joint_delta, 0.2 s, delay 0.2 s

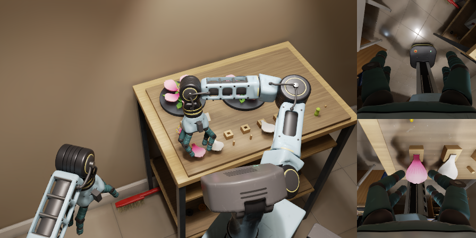R joints -46 110 51 112 -58 95 -23, 365 -291 70, -29 17 -94, -50 -86 0, 44, tips 18 -30 131, 19 30 131, -19 30 131, -19 -30 131. L joints 115 35 -86 99 -66 104 -22, 426 108 188, 0 0 -100, 0 -100 0, 112, tips 19 66 131, 19 -66 131, -19 -66 131, -19 66 131. Torso joints 572. Base. Camera -63 353 1132, 40 -51 -76, -79 -61 -1

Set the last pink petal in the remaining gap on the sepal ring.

R484499485504484474492501t500500500i500501500m500500500r500500500 Lt500500500r500500500 B500500500
